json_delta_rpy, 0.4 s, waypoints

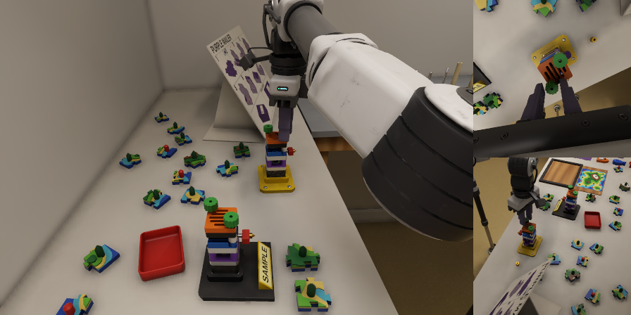R 615 -297 129, 1 -1 -100, -38 -93 0, 26. Base. Camera 740 219 386, -4 -86 -51, -100 8 -5

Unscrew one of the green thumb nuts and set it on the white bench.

{"arm": {"position": {"x": 0.1, "y": -0.3, "z": -0.9}, "rotation": {"roll": 0.2, "pitch": -0.2, "yaw": -55.8}}, "base": {"forward": -0.2, "left": 0.0, "turn_left": 0.0}}
